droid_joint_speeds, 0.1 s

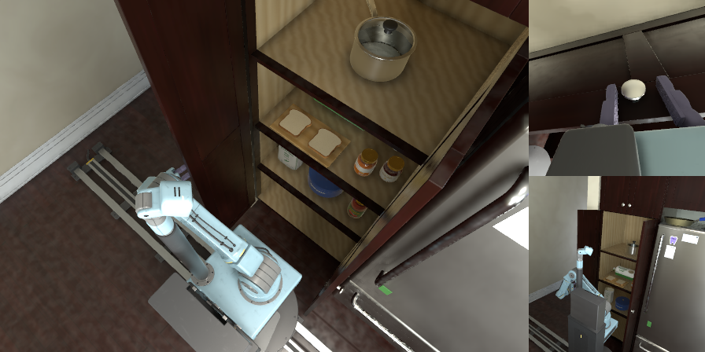R joints -98 45 1 110 -116 120 25, 184 451 879, 99 -14 0, 0 0 100, 50. Torso joints 384. Base. Camera -108 -173 2069, 34 30 -89, 65 -76 -1

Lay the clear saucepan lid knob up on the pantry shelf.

[-0.28, 0.04, 0.00, -0.12, 0.12, 0.21, -0.16, 0.30, 0.000, 0.000, 0.000, 0.00]
